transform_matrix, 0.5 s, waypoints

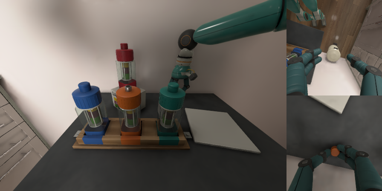R 511 -350 22, 0 0 -100, 7 100 0, 14, tips 0 -16 145, 12 15 146, -12 15 146. L 376 261 229, -7 4 -100, 15 99 3, 65, tips 0 41 145, 12 -40 147, -12 -40 147. Base. Head -22 30. Camera 192 -35 258, 80 -33 -50, -38 -92 0
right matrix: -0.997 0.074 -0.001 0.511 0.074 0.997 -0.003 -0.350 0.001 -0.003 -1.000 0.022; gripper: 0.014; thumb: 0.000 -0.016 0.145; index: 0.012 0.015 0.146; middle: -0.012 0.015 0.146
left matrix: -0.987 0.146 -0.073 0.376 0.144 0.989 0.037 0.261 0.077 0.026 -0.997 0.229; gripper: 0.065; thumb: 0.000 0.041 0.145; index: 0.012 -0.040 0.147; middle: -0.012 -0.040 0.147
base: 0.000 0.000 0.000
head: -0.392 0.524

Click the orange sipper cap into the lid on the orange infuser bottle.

right matrix: -0.997 0.075 -0.001 0.448 0.075 0.997 -0.002 -0.213 0.000 -0.002 -1.000 0.132; gripper: 0.000; thumb: 0.000 -0.006 0.141; index: 0.012 0.007 0.143; middle: -0.012 0.009 0.144
left matrix: -0.987 0.146 -0.072 0.376 0.144 0.989 0.037 0.261 0.077 0.026 -0.997 0.230; gripper: 0.066; thumb: 0.000 0.042 0.145; index: 0.012 -0.041 0.147; middle: -0.012 -0.041 0.147
head: -0.390 0.525
